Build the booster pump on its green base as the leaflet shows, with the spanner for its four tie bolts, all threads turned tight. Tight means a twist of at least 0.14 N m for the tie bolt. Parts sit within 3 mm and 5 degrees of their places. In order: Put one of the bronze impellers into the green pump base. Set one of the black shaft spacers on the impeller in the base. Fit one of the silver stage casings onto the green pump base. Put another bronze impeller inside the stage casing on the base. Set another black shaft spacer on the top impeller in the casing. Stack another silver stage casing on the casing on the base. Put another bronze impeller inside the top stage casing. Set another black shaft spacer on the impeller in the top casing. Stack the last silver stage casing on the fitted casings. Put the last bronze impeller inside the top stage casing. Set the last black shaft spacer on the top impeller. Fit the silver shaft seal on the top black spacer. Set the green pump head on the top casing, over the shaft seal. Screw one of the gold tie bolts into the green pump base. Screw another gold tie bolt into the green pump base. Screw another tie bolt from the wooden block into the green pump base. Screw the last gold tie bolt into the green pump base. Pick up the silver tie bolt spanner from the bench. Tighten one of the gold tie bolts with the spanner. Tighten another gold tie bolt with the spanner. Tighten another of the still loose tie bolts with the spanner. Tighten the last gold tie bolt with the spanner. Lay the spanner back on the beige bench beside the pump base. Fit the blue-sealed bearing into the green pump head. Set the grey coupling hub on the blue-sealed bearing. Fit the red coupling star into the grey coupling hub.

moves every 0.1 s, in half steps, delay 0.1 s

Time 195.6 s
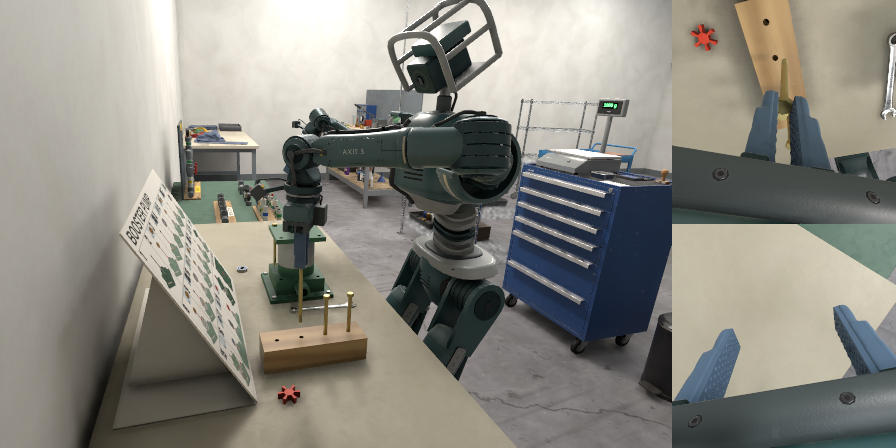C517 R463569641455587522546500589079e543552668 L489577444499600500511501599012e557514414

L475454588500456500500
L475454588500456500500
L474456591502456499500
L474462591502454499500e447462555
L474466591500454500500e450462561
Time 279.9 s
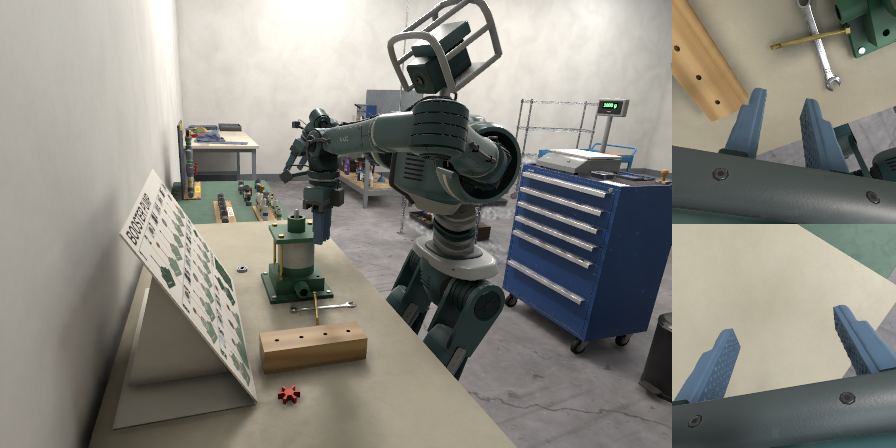C517 R463569641455587522546500589079e543552668 L497580478500600499541501591030e543511422

L496574506501566502500
L497574508500566500500
L495574509500564500500e477532512
L497574508500564500500
L496570506500560500500
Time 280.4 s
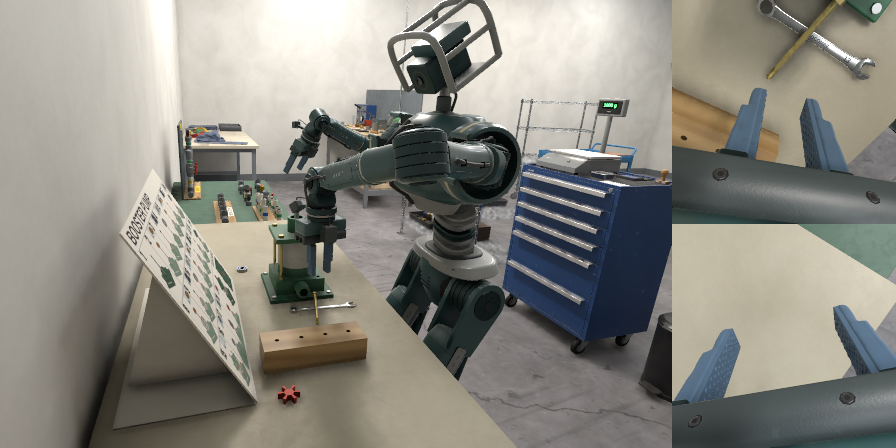C517 R463569641455587522545500589079e543552668 L496601480500600499586501551030e537522423

L498556505500550500500
L497538504500534500500
L499518503501518502500
hold
L500500500500500500500
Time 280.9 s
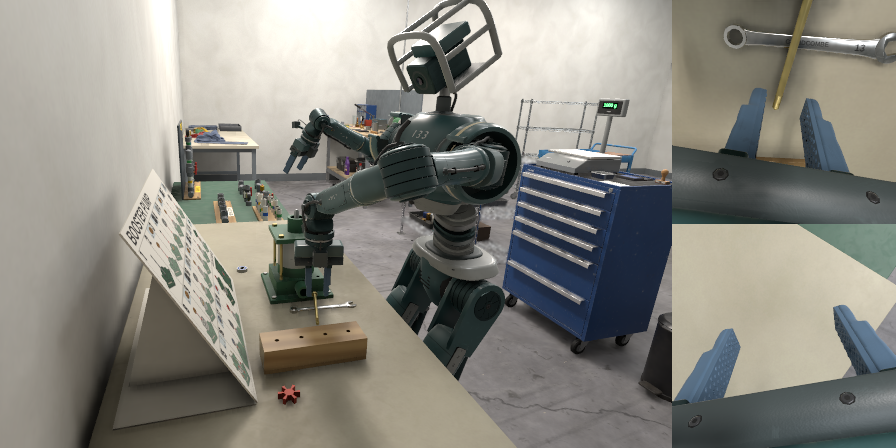C517 R463569641455587522545500589079e543552668 L495614481500600499599501515030e534529425

L499500498
L500502500
L498514505
L496530511500502500500
L498540514
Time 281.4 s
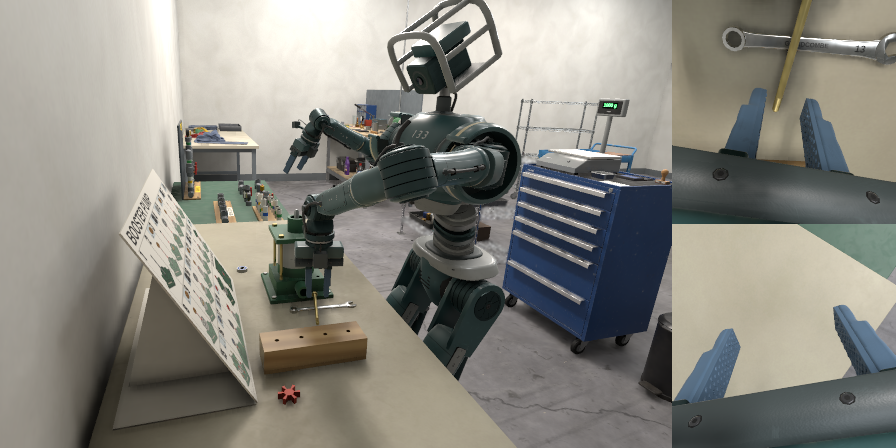C517 R463569641455587522545500589079e543552668 L495615482499600499599501515030e533529426

L498542514
L498536510
L500528504e491508509
L499522503e493508508
L498520501500502500500e496508504
